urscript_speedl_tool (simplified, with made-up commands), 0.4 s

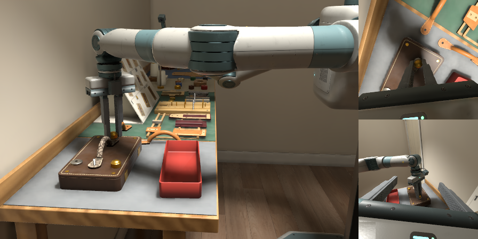R -122 116 1199, -35 7 -93, -90 26 36, 128. L -191 333 966, 0 100 0, 85 0 52, 23. Base. Camera 398, 0 29 96, 100 0 0

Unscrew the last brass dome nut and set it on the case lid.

right: speedl(in_tool([0.000, 0.000, 0.000, 0.00, 0.00, 0.00]), a=5)
right: rq_move(0)
left: speedl(in_tool([0.002, 0.001, 0.000, 0.00, 0.00, 0.75]), a=5)
left: rq_move(189)
set_base([0.000, 0.000, 0.000])
